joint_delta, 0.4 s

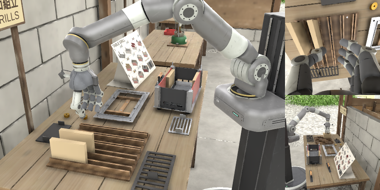R joints -4 45 -27 75 -5 79 87, 690 -151 177, -5 -4 -100, -68 -73 6, 36, tips 0 -31 176, 30 28 178, 0 29 178, -30 28 178. Torso joints 750. Base. Camera 826 925 724, -30 -86 -41, -95 32 1

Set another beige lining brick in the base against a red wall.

R491581524382474538463501t500499500i500500500m500500500r500500500 B500500500
